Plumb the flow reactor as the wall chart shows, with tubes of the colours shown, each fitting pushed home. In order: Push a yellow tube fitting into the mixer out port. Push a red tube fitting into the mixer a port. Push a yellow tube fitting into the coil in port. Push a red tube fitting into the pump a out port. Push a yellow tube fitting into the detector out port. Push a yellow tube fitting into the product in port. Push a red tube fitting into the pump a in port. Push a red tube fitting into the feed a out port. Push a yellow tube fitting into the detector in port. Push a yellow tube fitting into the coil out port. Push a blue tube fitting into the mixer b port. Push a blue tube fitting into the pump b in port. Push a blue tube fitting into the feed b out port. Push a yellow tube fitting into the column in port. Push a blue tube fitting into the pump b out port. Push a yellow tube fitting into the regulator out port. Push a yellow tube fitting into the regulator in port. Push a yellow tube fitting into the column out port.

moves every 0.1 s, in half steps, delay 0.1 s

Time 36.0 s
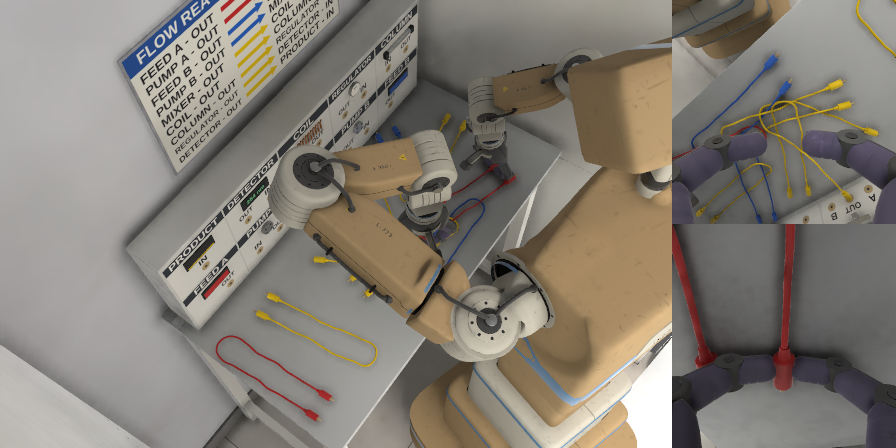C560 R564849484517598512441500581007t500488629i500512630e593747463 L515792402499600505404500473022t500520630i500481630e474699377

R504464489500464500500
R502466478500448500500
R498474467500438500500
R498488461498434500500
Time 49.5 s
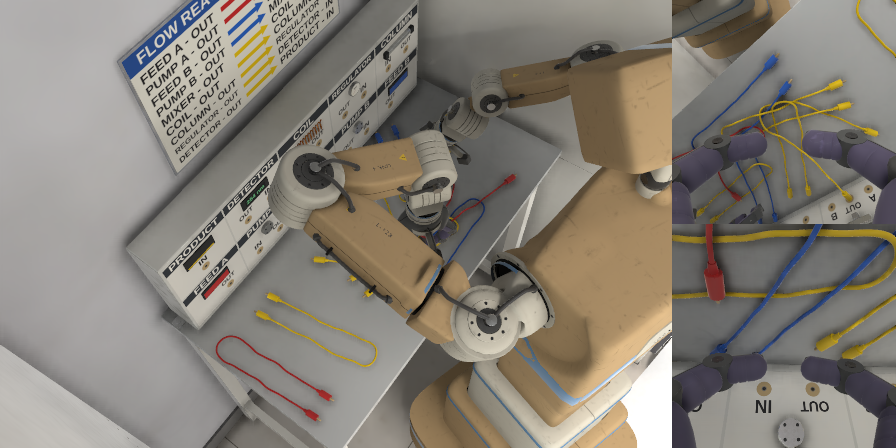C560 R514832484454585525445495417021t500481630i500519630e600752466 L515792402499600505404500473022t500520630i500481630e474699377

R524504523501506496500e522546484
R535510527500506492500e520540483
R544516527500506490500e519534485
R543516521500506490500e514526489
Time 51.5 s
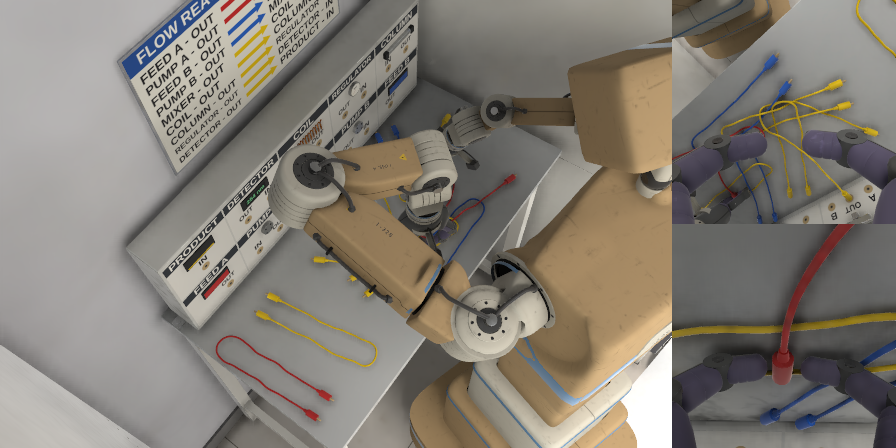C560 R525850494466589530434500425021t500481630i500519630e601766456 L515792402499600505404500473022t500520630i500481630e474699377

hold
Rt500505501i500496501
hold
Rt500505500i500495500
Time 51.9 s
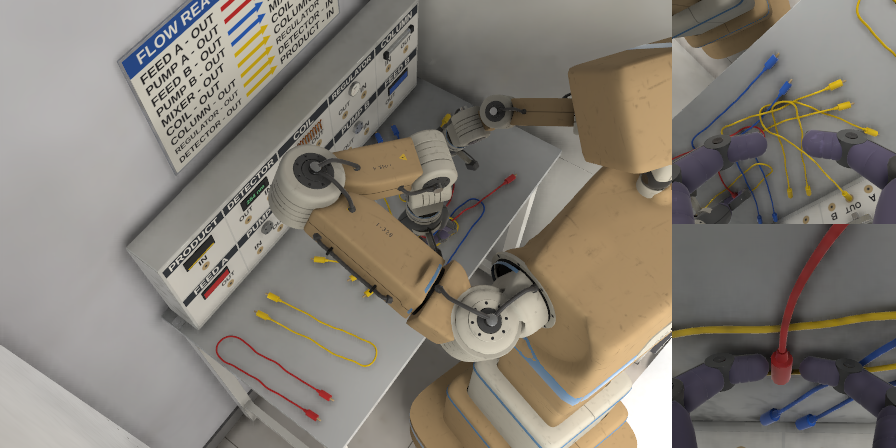C560 R525850493466589530434500425017t500483630i500517630e601766456 L515792402499600505404500473022t500520630i500481630e474699377

Rt500503500i500495500
Ri500495500
Rt500501498i500495497
Rt500509493i500483489
Rt500516488i500474480
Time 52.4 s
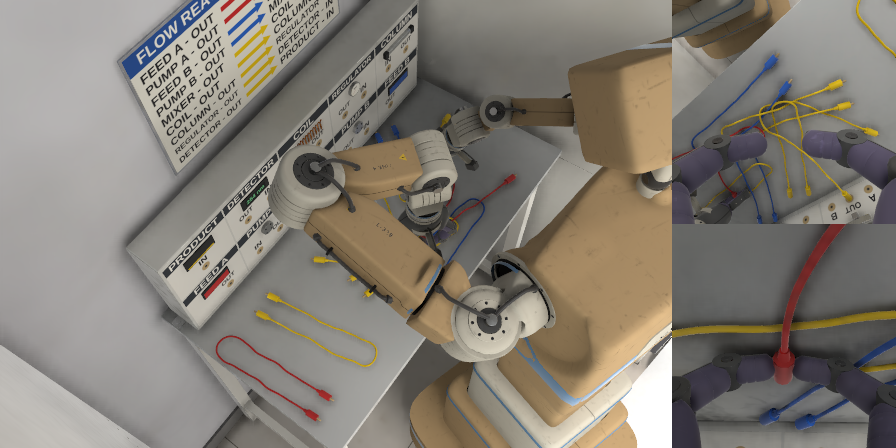C560 R525850493466589530434500425008t500487629i500512629e601766455 L515792402499600505404500473022t500520630i500481630e474699377

Rt500514491i500478485
Rt500512494i500482489
Rt500508496i500486493
hold
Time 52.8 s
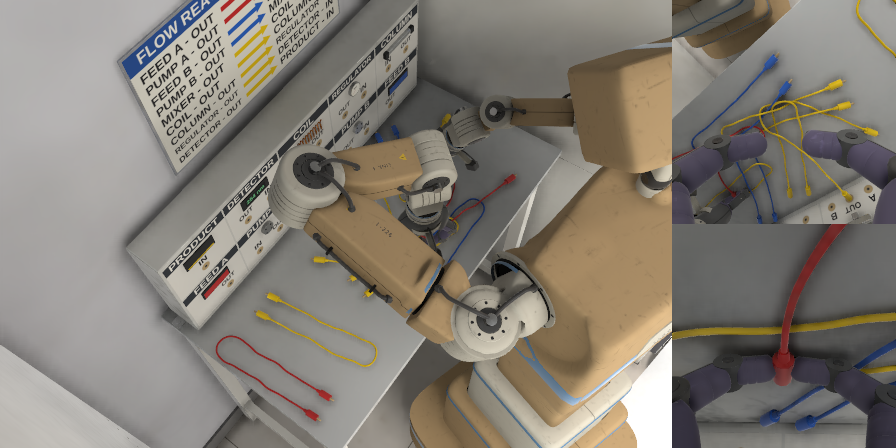C560 R525850493466589530434500425008t500487629i500512629e601766455 L515792402499600505404500473022t500520630i500481630e474699377

hold
R504488499
R505476497500498500500
R507460493500492500500
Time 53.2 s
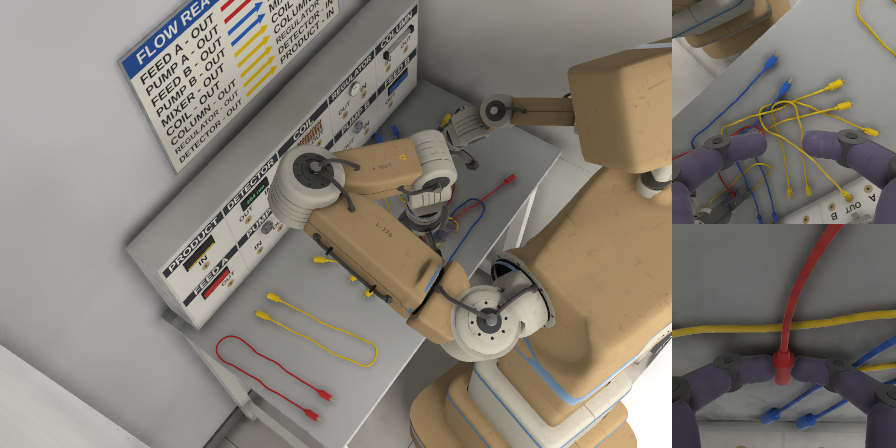C560 R525848493466589530434500425008t500487629i500511630e603766457 L514792402499600505404500473022t500520630i500481630e474699377

R511452484500484502500
R523452458500472502500t500510495i500485491
R536462430500464500500t500512493i500482488
R544480411500458500500t500514491i500479485
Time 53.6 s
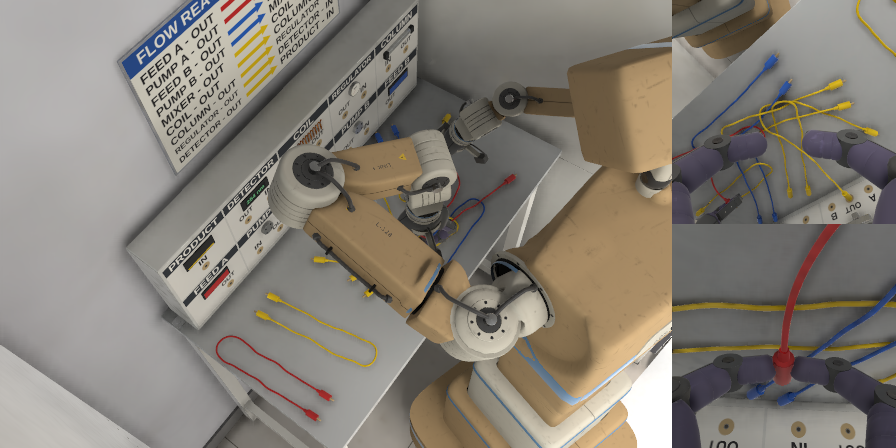C560 R528840488462589525445500416007t500487629i500511630e611769461 L515792402499600505404500473022t500520630i500481630e474699377

R546498401498454500500t500515490i500476483
R534512399498454500500t500517488i500473479
R515522401498454498500t500519486i500471476
R472532435498466498500t500518488i500473479
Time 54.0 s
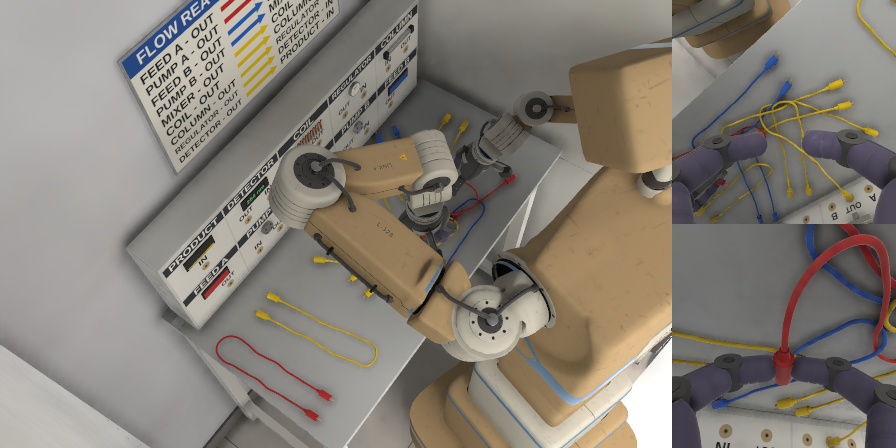C560 R535840468456589513473500404007t500487629i500511630e623774462 L515792402499600505404500473022t500520630i500481630e474699377

R432538470498478500500t500514490i500477483
R419530496t500511493i500481488
R432522505
R450512504t500513492i500478485
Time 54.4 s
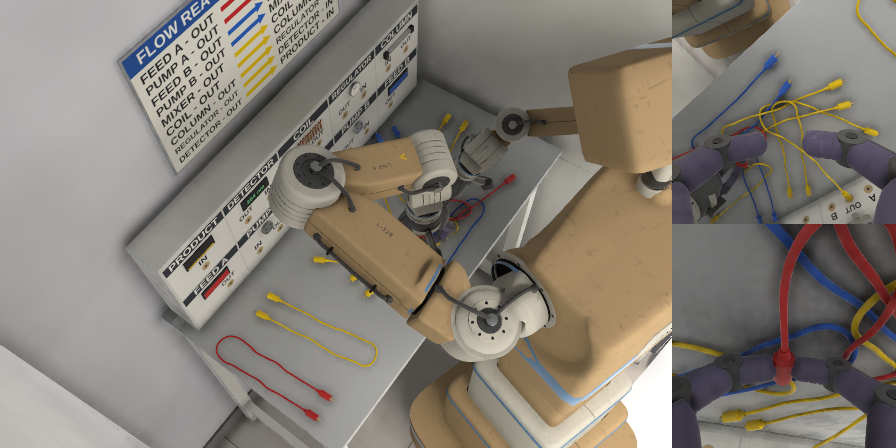C560 R523848462455589505487500401007t500487629i500511630e612773458 L514792403499600505404500473022t500520630i500481630e474699377

R469506504t500515490i500476482
R487500502502500500500t500517488i500473479
Rt500516490i500476483
Rt500512493i500480488
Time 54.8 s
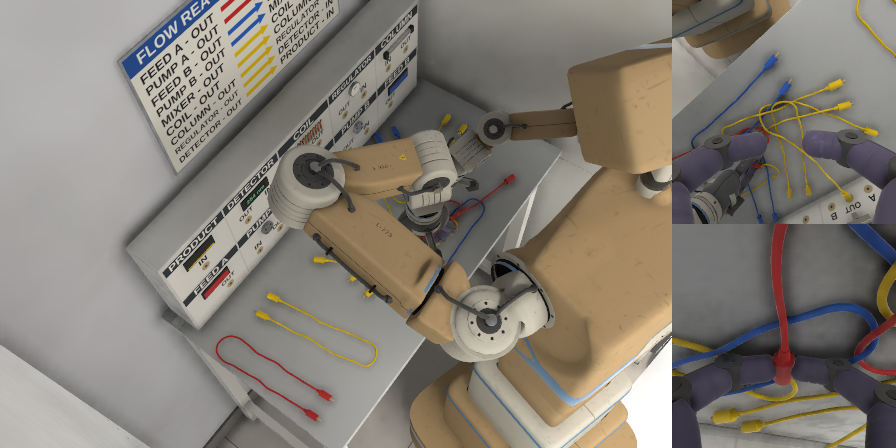C560 R517850463456589506487500401007t500488629i500512630e602769453 L515792402499600505404500473022t500520630i500481630e474699377

Rt500510495i500484491
Rt500509495
Rt500506497i500489494
Rt500499499i500499498
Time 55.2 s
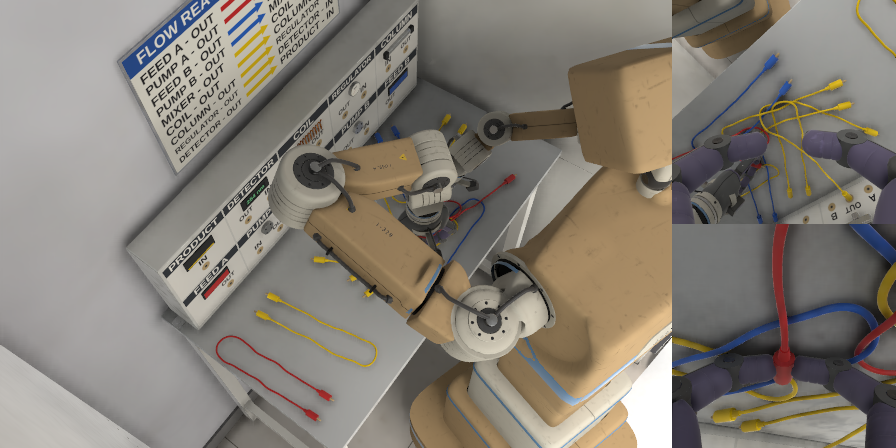C560 R517849463455589506487500401007t500487630i500512630e602769453 L515792402499600505404500473022t500520630i500481630e474699377

Rt500493501i500507500
Rt500493501i500508500
Rt500494501i500508501
Ri500504500
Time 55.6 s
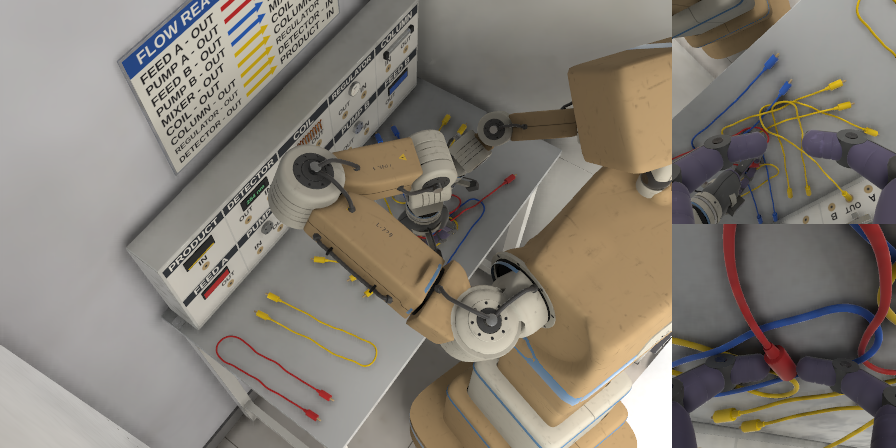C560 R517849463455589506487500401019t500482630i500517630e602769453 L515792402499600505404500473022t500520630i500481630e474699377

Rt500497500i500501500
R502496498
R502488498
R502478500t500500501
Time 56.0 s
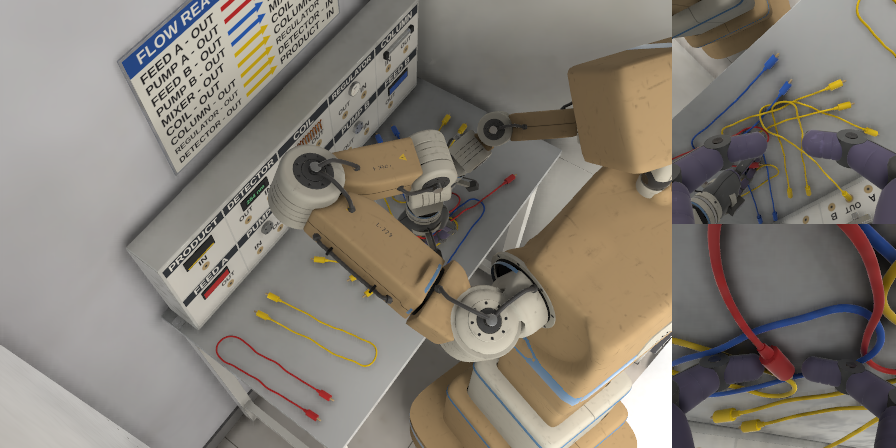C560 R517849463456589506487500401024t500479630i500519630e602769453 L515792402499600505404500473022t500520630i500481630e474699377

R502464500t500502500
R502452498
R504438499
R504434499
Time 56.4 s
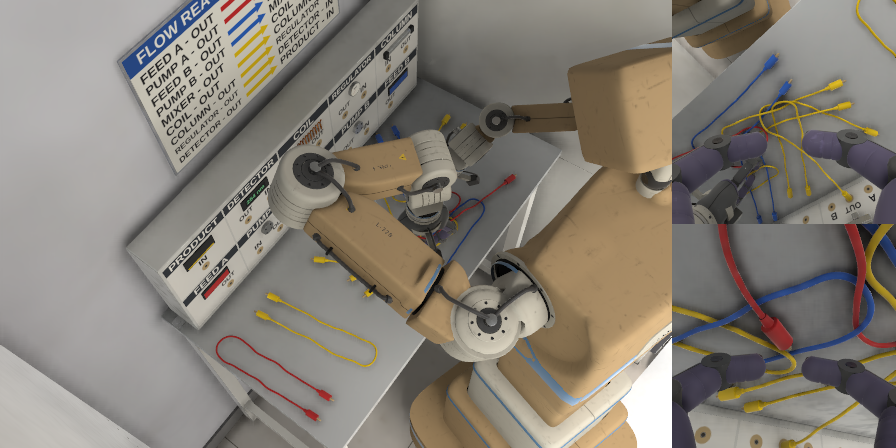C560 R517840463455589506487500401022t500480630i500519630e605768457 L515792402499600505404500473022t500520630i500481630e474699377

R502452500
hold
R502494498
hold
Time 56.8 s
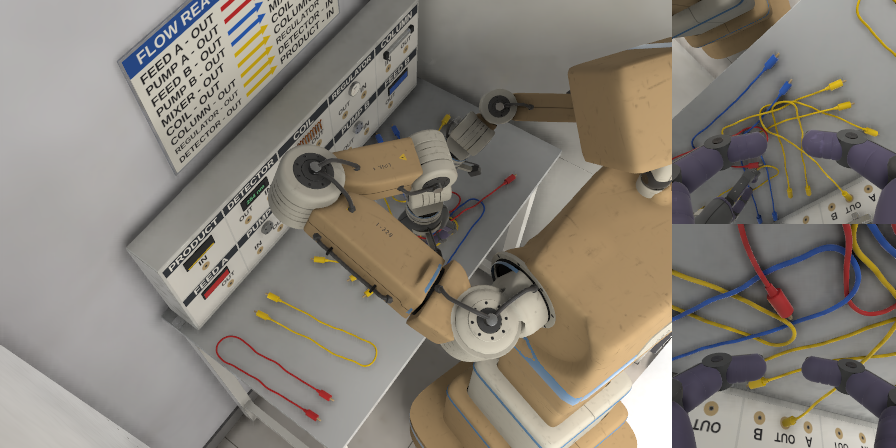C560 R517835463455589506487500401022t500480630i500519630e605767458 L515792402499600505404500473022t500520630i500481630e474699377

hold
R502496498
R497490495500498502500
R486476489499494506500e490484510
R474458479496490511500e482466521
R467442469492484511500e476446528
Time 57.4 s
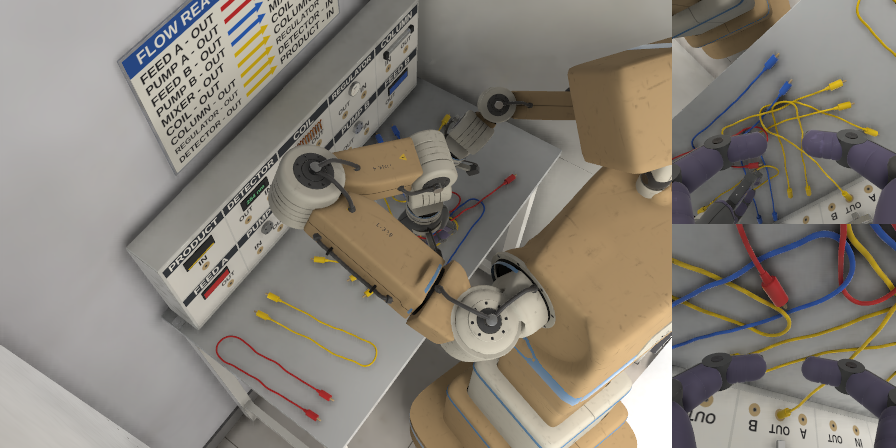C560 R514830461452588504490499400022t500480630i500519630e604764460 L515792402499600505404500473022t500520630i500481630e474699377

R471432460488480508500e470430531
R490432455486478499500e467416532
R519438463484478487500e469400533
R553448480483484472500e472388529
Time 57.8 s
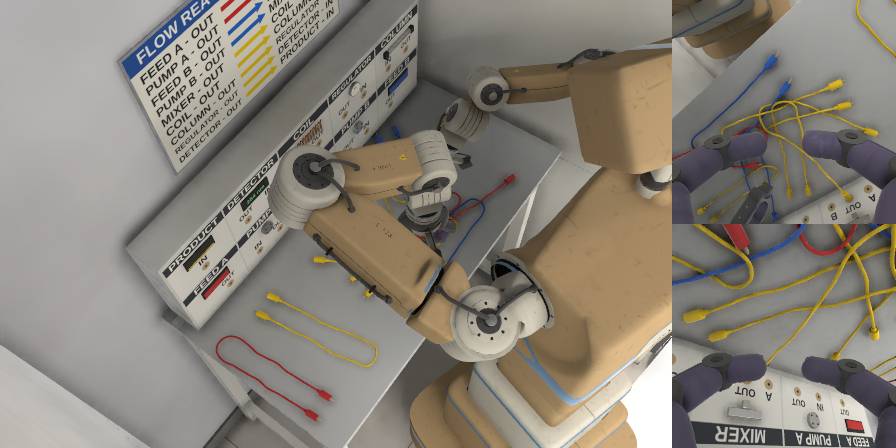C560 R511818453452587489505490401022t500480630i500519630e598748467 L514792402499600505404500473022t500520630i500481630e474699377

R586456507486496458500e477378526
R613454535490510445500e483374515
R631448560496526438500e487378506
R632438573500538439500e493388496
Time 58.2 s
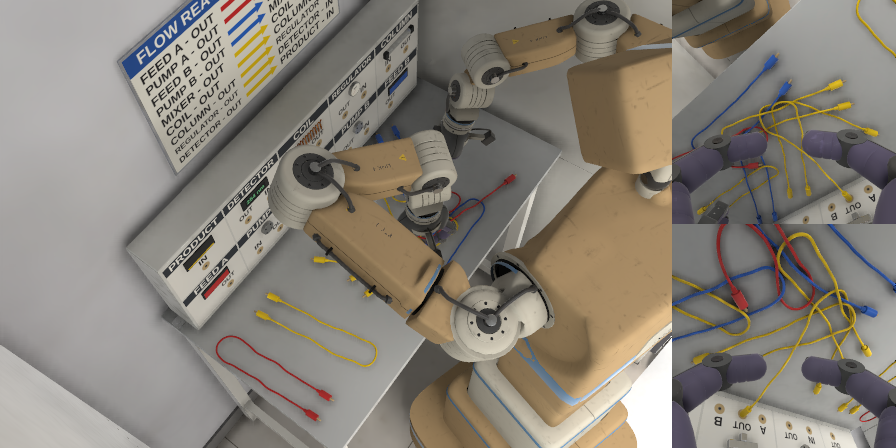C560 R532809458483597484494483402022t500480630i500519630e596724472 L514792402499600505404500473022t500520630i500481630e474699377

R630430576505546442500e498396491
R615428567508548451500e499412485
R595432555508544461500e499430484
R570446536508534471500e499454485
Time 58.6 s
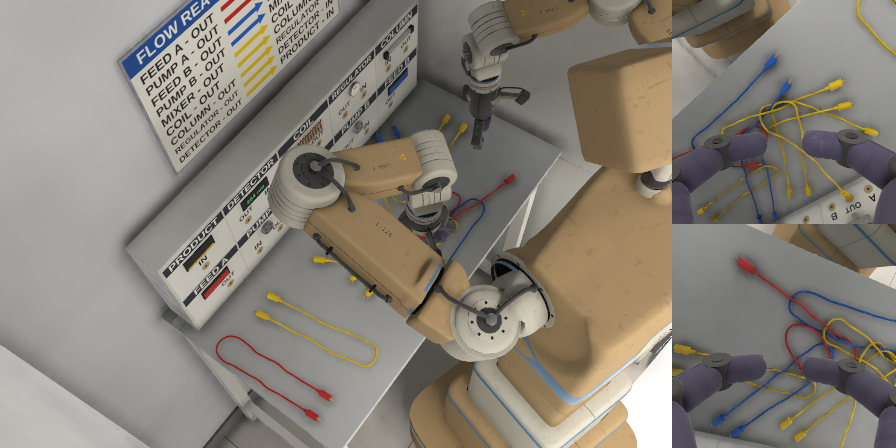C560 R553797472509599489463493408022t500480630i500519630e597708472 L515792402499600505404500473022t500520630i500481630e474699377

R541468518505520483500e494476487
R517486505502508492500
R506496499
hold
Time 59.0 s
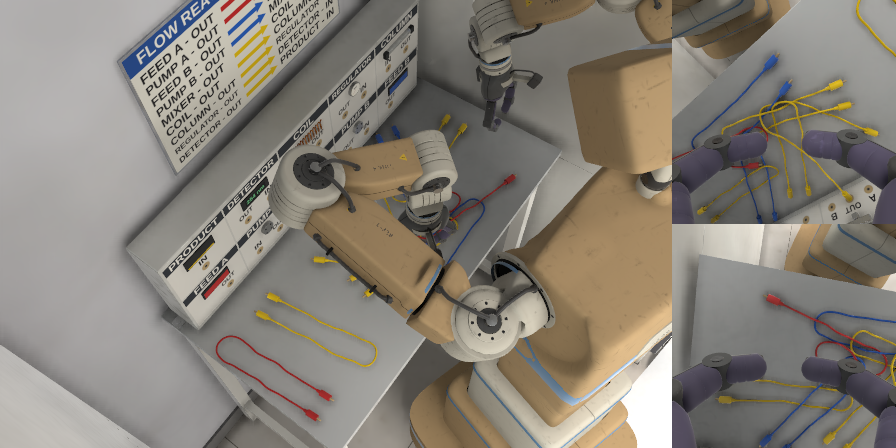C560 R560792476518598490451500413022t500480630i500519630e597701470 L515792402499600505404500473022t500520630i500481630e474699377

hold
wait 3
R503500496
hold
hold
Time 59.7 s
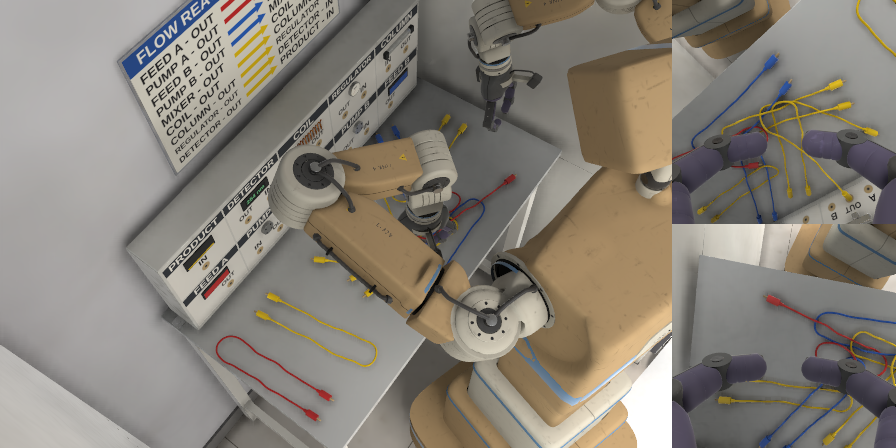C560 R560792475518598490451500413022t500480630i500519630e597701470 L515792402499600505404500473022t500520630i500481630e474699377

hold
B499501495
B497502481
B495504463
B493506447
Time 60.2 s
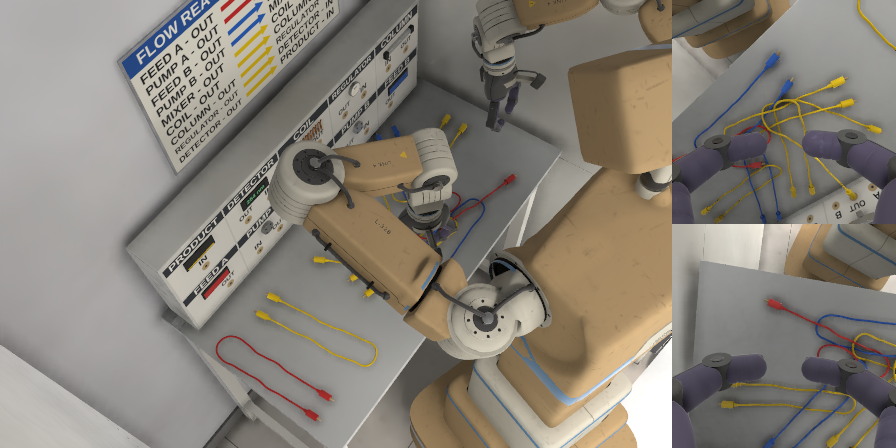C560 R565792475518598489446500416022t500480630i500519630e602701468 L516792405499600505402500478022t500520630i500481630e474699382

B492508438
B491508434
B492508437
B493506446
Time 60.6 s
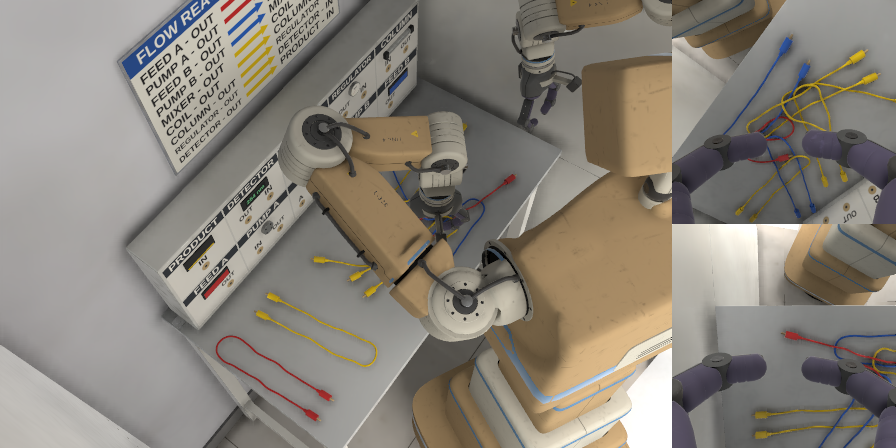C560 R584792473515598486432500426022t500480630i500519630e619701460 L523792413500600506400500496022t500520630i500481630e477699397

R502498498 B495504462
B497502480
hold
hold
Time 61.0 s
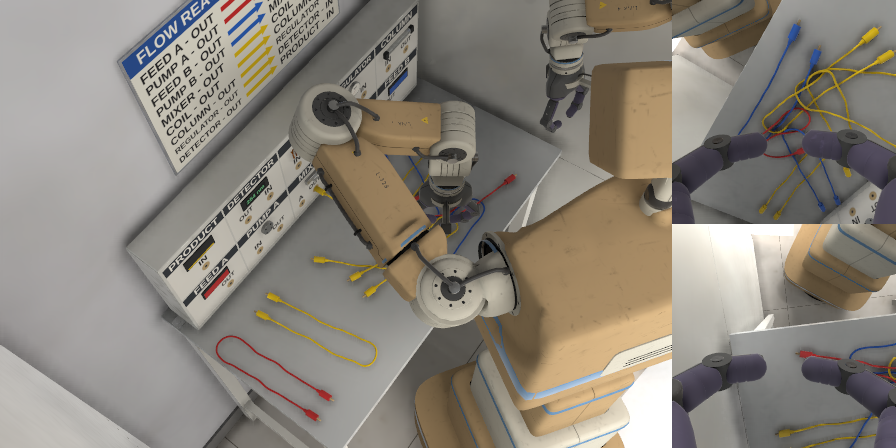C560 R591792472514598485427500431022t500480630i500519630e625702455 L526792416500600505400500503022t500520630i500481630e479699404

hold
hold
hold
L500510512498484500500
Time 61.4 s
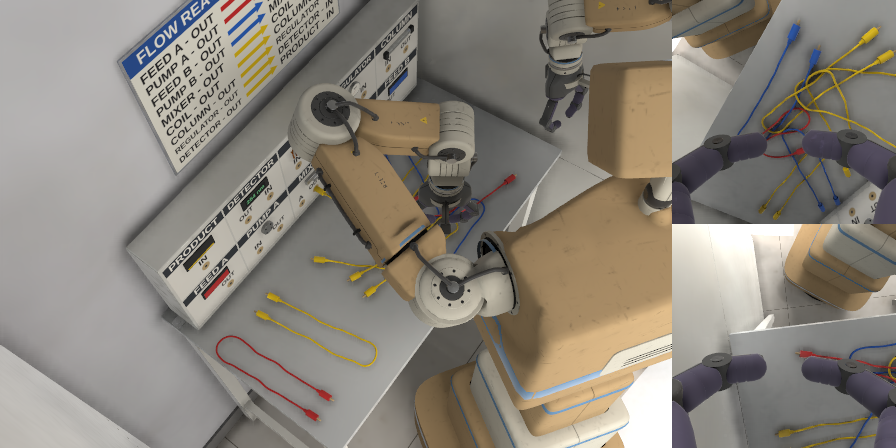C560 R591792472514598485427500431022t500480630i500519630e625701455 L525792416500600505400500503022t500520630i500481630e479699404

L499524528494466499500
L496538542492452498500
L497540548492446498500
L496544550492440498500
